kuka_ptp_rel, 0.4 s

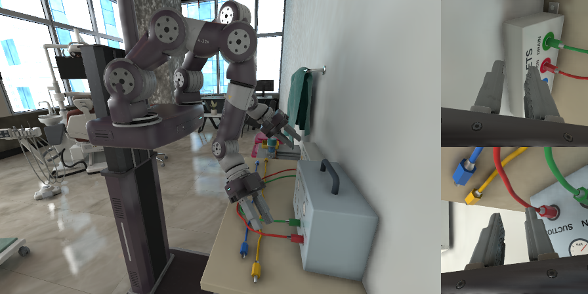R joints -14 48 40 107 46 -55 16, 417 -236 79, 54 -47 -70, 67 74 1, 28. L joints -24 36 20 118 34 -45 69, 507 83 203, 75 9 -65, -65 22 -73, 28. Torso joints 806. Base. Camera 427 -664 428, -25 91 -33, 97 25 -3

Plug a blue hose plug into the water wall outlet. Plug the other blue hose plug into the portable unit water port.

R: PTP_REL {A1 -5.27, A2 2.97, A3 -4.17, A4 -2.35, A5 20.58, A6 6.07, A7 -0.59}
L: PTP_REL {A1 1.28, A2 4.40, A3 -0.06, A4 0.90, A5 16.56, A6 -2.71, A7 -15.82}
